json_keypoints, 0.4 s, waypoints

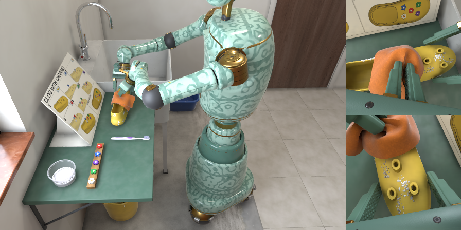R 561 -94 59, 5 59 -80, 100 -8 1, 76. L 553 -12 112, 52 -26 -81, -44 -90 1, 7. Base. Camera 303 1149 939, -1 -77 -64, -100 1 0
{"right": {"points": [554.2, -164.9, 155.9, 513.0, -90.0, 59.1, 608.3, -97.6, 59.8]}, "left": {"points": [490.7, 18.7, 209.7, 547.1, -24.7, 112.1, 559.1, 0.0, 112.0]}, "base": [0.0, 0.0, 0.000]}

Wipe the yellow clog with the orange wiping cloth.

{"right": {"points": [554.9, -164.5, 153.5, 516.2, -89.8, 56.8, 605.9, -96.9, 57.3]}, "left": {"points": [505.1, 16.3, 208.0, 561.2, -27.1, 110.2, 573.4, -2.0, 110.0]}}
